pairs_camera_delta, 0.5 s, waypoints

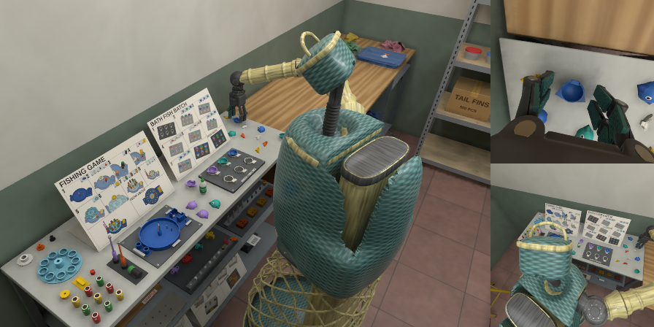R -45 -266 2142, -3 80 61, 74 42 -52, 71. Camera 1137, 3 -79 -61

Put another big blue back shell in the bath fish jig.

position x=+0 y=+6 z=+4 rotation rx=+0.1 ry=+0.0 rz=+0.1 grip=-19
